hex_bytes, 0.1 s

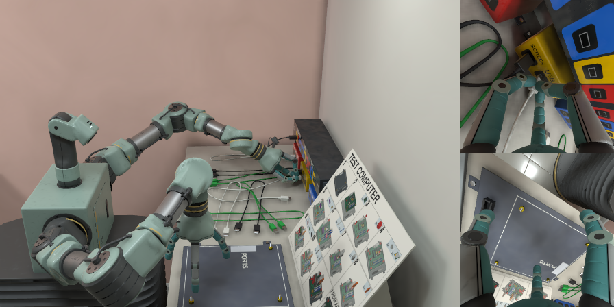R -82 722 960, 0 100 0, -3 0 100, 142, tips 0 -82 147, 71 41 147, -71 41 147. L 228 775 1537, 82 57 1, 57 -82 1, 5, tips 0 4 140, 13 -3 143, -13 -2 144. Base. Camera 805, 0 41 91, 100 0 0

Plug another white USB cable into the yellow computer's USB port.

7FC8018018008008000008008008008008008008008008008007F47EC800800800F31800800800800800800800800800800800800
